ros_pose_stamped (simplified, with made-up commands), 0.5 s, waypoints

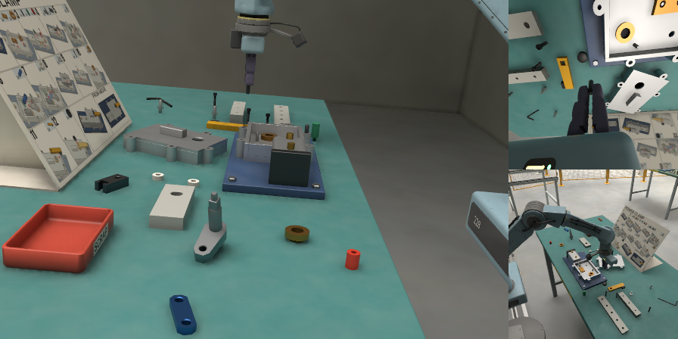R 610 -246 128, 0 0 -100, -12 99 0, 6. Base. Camera 571 902 317, 1 -95 -31, -100 -4 8
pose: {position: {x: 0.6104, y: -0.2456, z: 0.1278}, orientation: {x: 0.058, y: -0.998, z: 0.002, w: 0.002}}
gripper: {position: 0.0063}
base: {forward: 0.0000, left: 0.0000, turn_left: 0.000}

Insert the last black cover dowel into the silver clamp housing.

pose: {position: {x: 0.6097, y: -0.1697, z: 0.0908}, orientation: {x: 0.082, y: -0.997, z: 0.001, w: 0.005}}
gripper: {position: 0.0000}
base: {forward: 0.0000, left: 0.0002, turn_left: 0.000}
